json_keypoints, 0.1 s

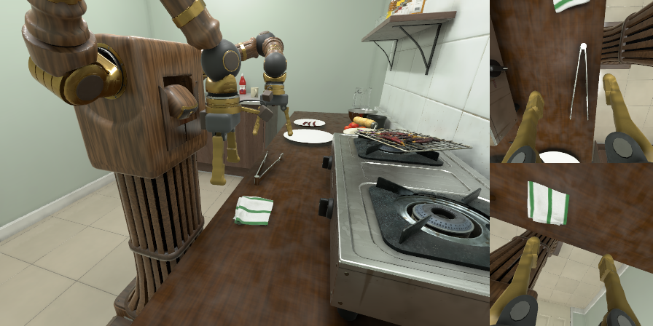R 361 -192 166, 0 0 -100, 12 -99 0, 100. L 391 129 162, 3 -15 -99, -97 -24 1, 100. Camera 548 -608 369, -30 87 -39, 95 32 -1
{"right": {"points": [360.7, -191.9, 286.3, 353.8, -132.3, 166.3, 367.6, -251.4, 166.2]}, "left": {"points": [387.4, 146.9, 280.2, 332.7, 114.6, 162.0, 449.2, 143.4, 161.2]}}

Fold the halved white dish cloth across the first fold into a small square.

{"done": true}
